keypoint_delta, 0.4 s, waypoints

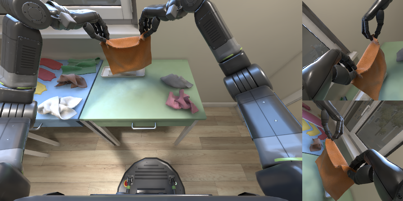R -25 217 515, -36 91 21, -77 -42 48, 2, tips 19 43 122, 20 60 126, 4 60 125, -13 55 122, -28 57 110. L -196 216 473, 22 91 36, -47 42 -78, 0, tips 14 -43 122, 21 -57 125, 4 -57 124, -13 -52 122, -28 -55 109. Base. Head 0 48. Camera 1291, 0 82 58, 100 0 0

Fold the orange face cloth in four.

R468512471503499502511504500t498509496i500490497m500496498r500500500l500501500 L469511486500503493502503492t503490496i500507497m500503499r500500500 B500500500 E501500
